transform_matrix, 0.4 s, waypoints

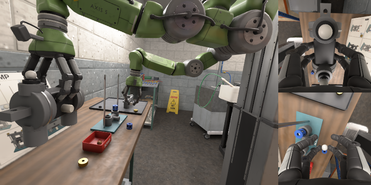R 484 -120 118, 9 -1 -100, -96 -27 -9, 34, tips 19 -25 146, 18 25 146, -18 15 149, -18 -15 149. L 591 343 240, 0 7 -100, 100 -3 0, 47, tips 19 31 146, 18 -32 146, -18 -32 146, -18 31 146. Base. Camera 334 649 318, 14 -97 -18, -99 -15 6
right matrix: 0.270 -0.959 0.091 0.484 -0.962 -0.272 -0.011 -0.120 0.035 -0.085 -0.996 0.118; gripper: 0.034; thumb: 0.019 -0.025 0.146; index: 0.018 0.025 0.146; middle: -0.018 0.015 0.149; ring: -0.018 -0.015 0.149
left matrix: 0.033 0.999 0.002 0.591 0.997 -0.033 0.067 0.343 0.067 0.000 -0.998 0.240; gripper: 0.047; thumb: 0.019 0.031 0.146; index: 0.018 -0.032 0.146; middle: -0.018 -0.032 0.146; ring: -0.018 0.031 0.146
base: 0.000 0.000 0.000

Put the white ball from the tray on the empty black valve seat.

right matrix: -0.030 -1.000 0.000 0.540 -1.000 0.030 -0.002 -0.034 0.002 0.000 -1.000 0.113; middle: -0.018 0.006 0.146; ring: -0.018 -0.007 0.146
left matrix: 0.033 0.999 0.003 0.590 0.997 -0.033 0.069 0.343 0.069 0.001 -0.998 0.243; gripper: 0.032; thumb: 0.019 -0.004 0.132; index: 0.017 0.018 0.119; middle: -0.019 0.018 0.121; ring: -0.019 -0.019 0.119
